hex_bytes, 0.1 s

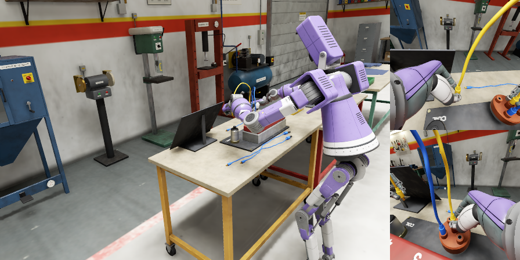R 379 650 1989, -48 76 -43, -74 -9 66, 0, tips 17 38 124, 15 62 126, 7 45 63, -10 38 58. L 221 599 1855, 34 80 49, 82 0 -57, 4, tips 14 -31 124, 16 -55 125, 7 -45 62, -10 -38 58. Base. Camera 791, -2 35 93, 100 7 0

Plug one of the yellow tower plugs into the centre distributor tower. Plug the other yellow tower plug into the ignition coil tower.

7ED801813800800800FFF800800800800800800800800800800800800800800800800800800FFF800800800800800800800800800800800800800800800
